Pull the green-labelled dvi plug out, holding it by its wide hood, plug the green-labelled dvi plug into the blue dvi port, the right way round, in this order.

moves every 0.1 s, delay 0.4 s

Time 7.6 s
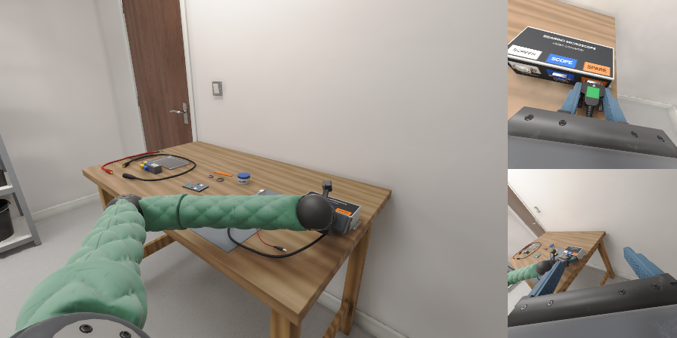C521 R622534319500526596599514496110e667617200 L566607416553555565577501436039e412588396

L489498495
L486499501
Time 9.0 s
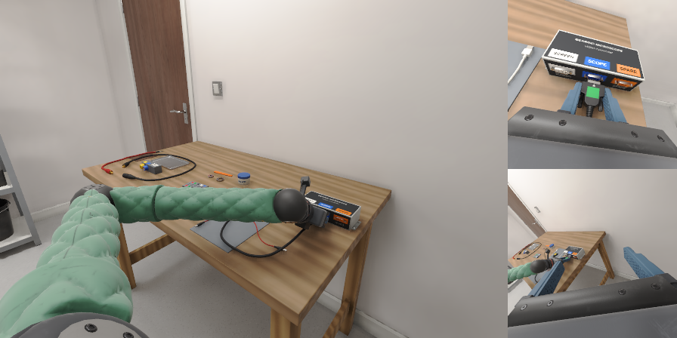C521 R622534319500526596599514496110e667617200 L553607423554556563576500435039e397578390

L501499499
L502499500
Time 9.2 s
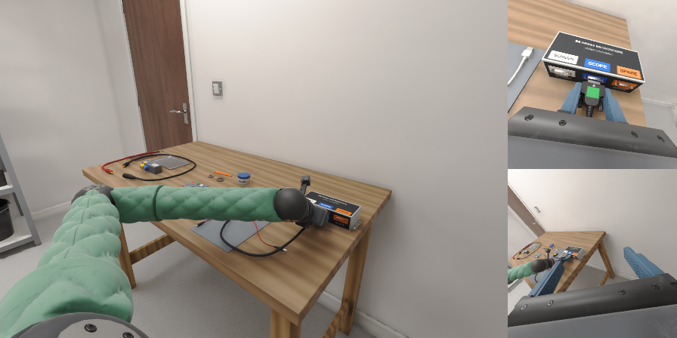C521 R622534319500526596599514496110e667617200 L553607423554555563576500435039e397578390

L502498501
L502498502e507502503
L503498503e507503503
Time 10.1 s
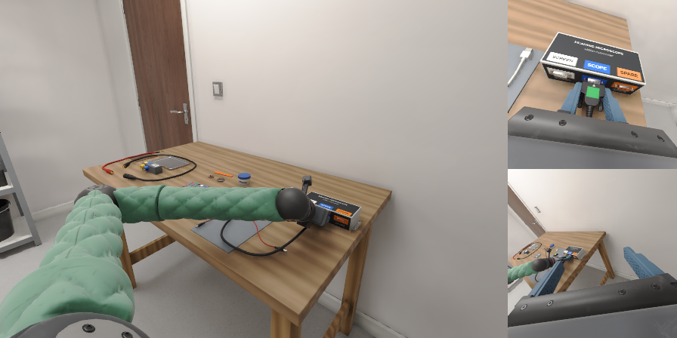C521 R622534319500526597599514496110e667617201 L554607425554556563576500435039e399579391

hold
L502498502
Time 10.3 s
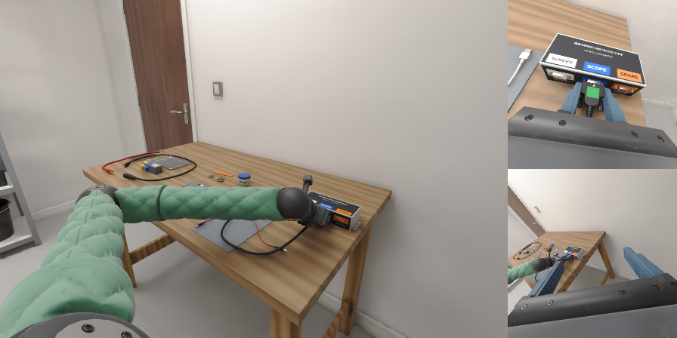C521 R622534319500526596599514496110e667617201 L555607426554556563576500435039e400579392

L500499499
L499499498
L499498497
L499498496500500500500
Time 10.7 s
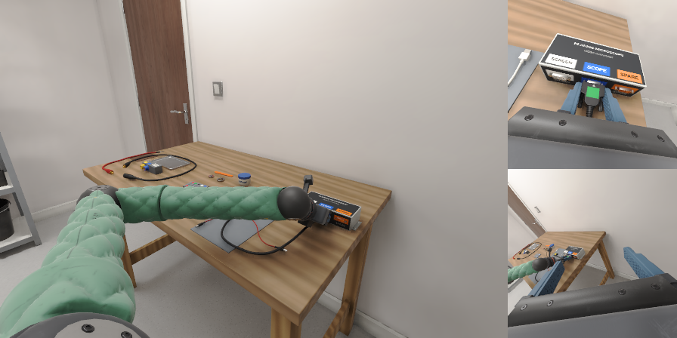C521 R623534319500526596599514496110e667617201 L555607426553556563576500435039e400579392

hold
hold
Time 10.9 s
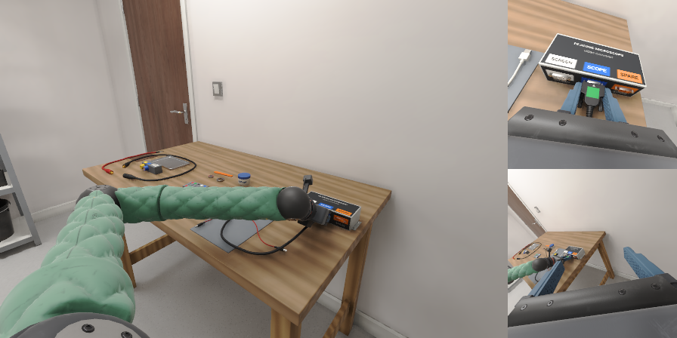C521 R622535319500526596599514496110e667617201 L555607426554556564576500436039e399579391

L499498498500500500500
hold
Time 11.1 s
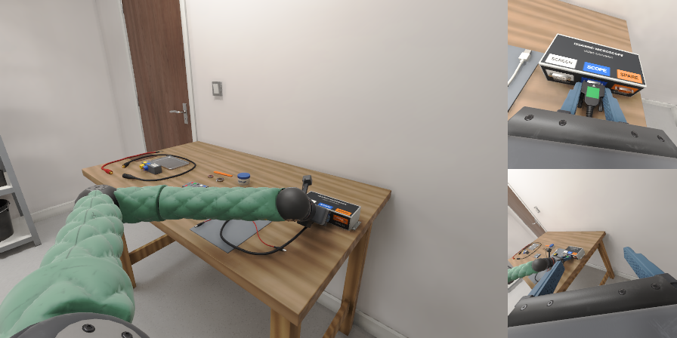C521 R622535319500526596599514496110e667617200 L554607425554555564576500436039e399579391

hold
L499498498
L500498499
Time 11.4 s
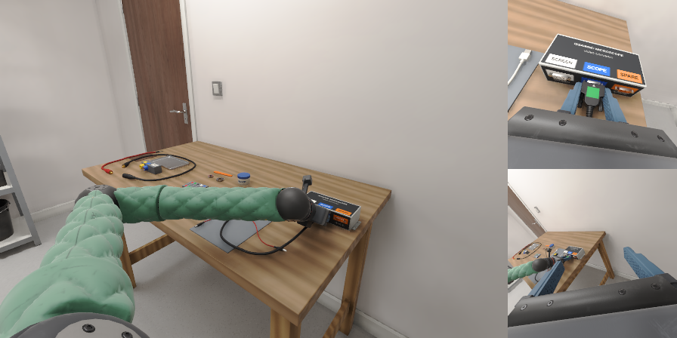C521 R622534319500526596599514496110e667617200 L554607425554555564577500436039e399579391

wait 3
L499498499500500500521
hold
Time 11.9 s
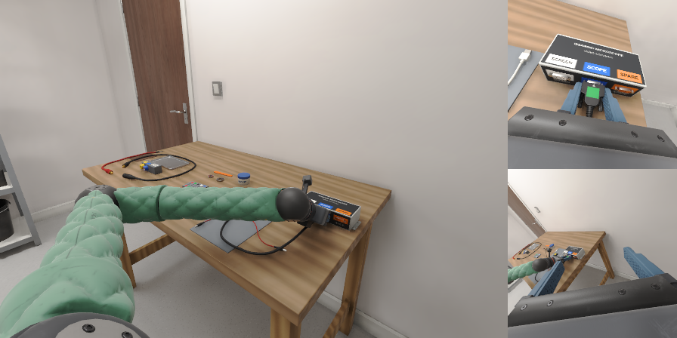C521 R622534319500526596599514496110e667617200 L555607425554555564576500436039e399579391

hold
hold
L499497497
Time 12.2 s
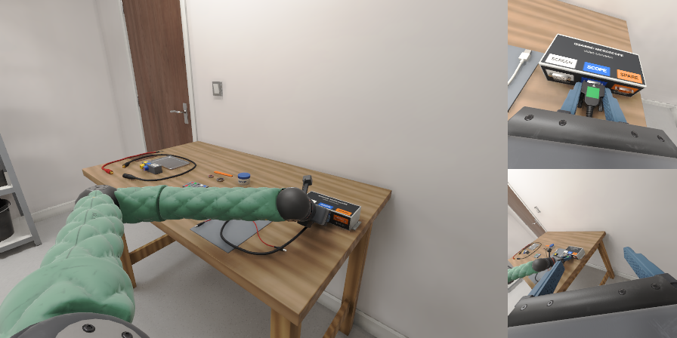C521 R622534319500526596599514496110e667617200 L555607425554555564576500436039e399579391

L496494493
L492488489
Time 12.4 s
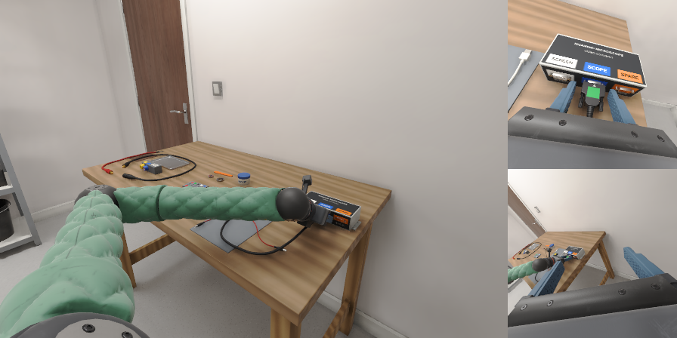C521 R622534319500526596599514496110e667617200 L554607425554555564576500435059e399579391

L487477483
L484466480
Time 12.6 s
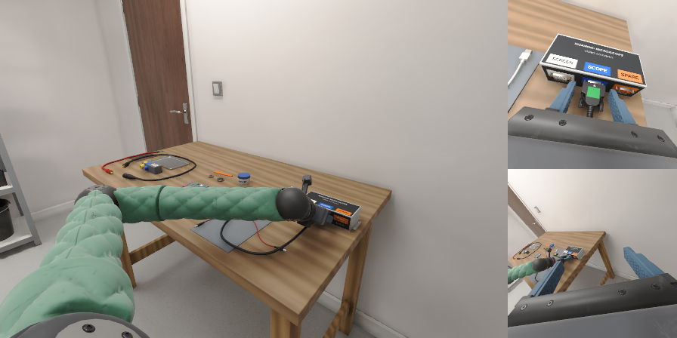C521 R622534319500526596599514496110e667617200 L554607425554555564576500436060e399579391

L483458479
L484455480
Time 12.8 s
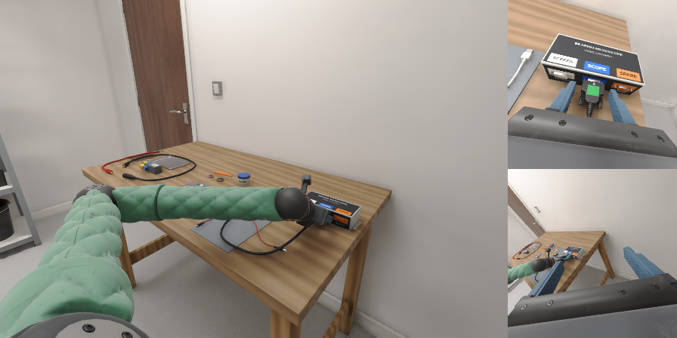C521 R622534319500526596599514496110e667617200 L553606424554555564576500436060e398578391

L488462485
L493471490
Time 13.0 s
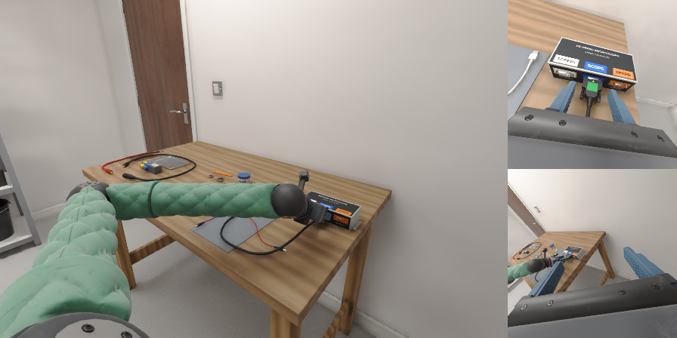C521 R622534319500526596599514496110e667617200 L550600420554555564576500436060e395576389

L497484495
hold
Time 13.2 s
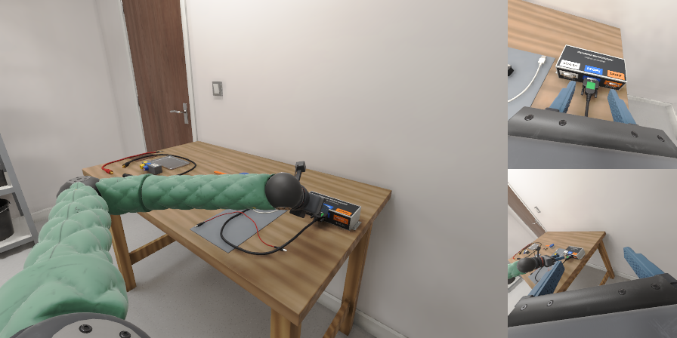C521 R622534319500526597599514496110e667617200 L547591416554555564576500436060e392572388

hold
hold
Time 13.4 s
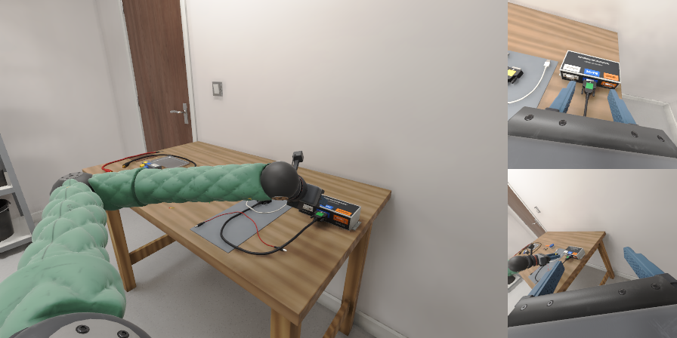C521 R622534319500526597599514496110e667617201 L544584413554555564576500436060e390569387

hold
hold
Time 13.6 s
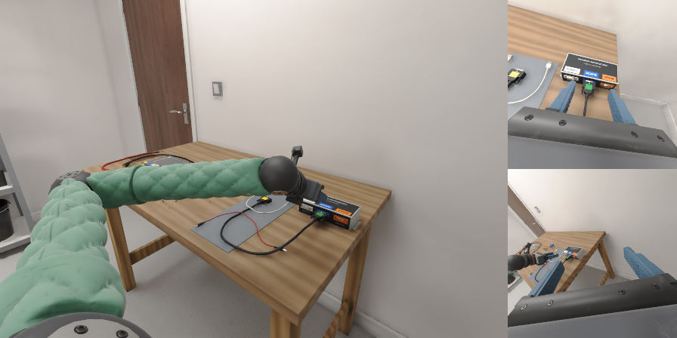C521 R622534319500526596599514496110e667617201 L544581413554555564576500436060e390568387

hold
hold
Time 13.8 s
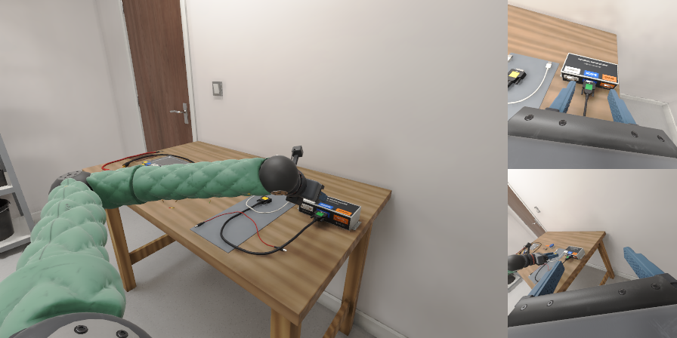C521 R622534319500526596599514496110e667617200 L544581413554555564576500436060e390568387

hold
hold
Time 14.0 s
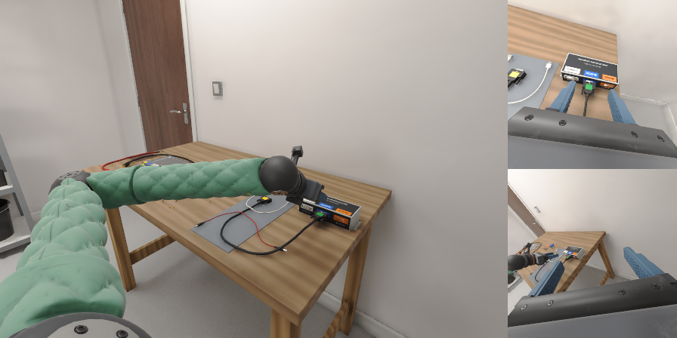C521 R622534319500526596599514496110e667617200 L544581413554555564576500436060e390568387

hold
hold
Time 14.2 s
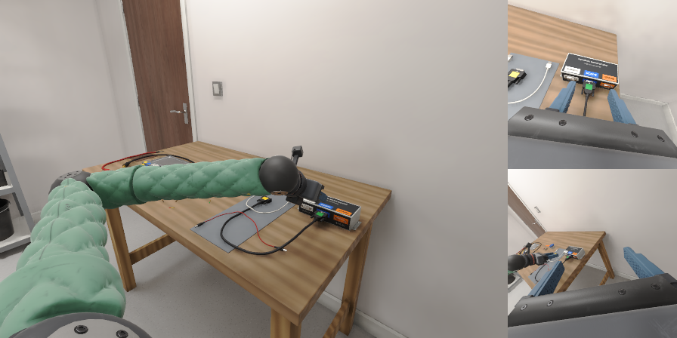C521 R622534319500526596599514496110e667617200 L544582413554555564576500436060e390568387

hold
hold
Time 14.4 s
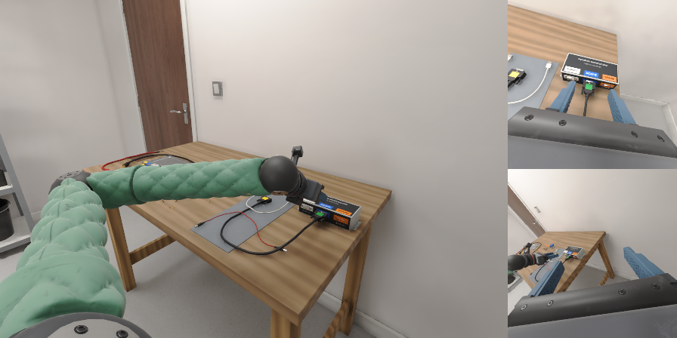C521 R622534319500526596599514496110e667617200 L544582413554555564576500436060e390568387

done
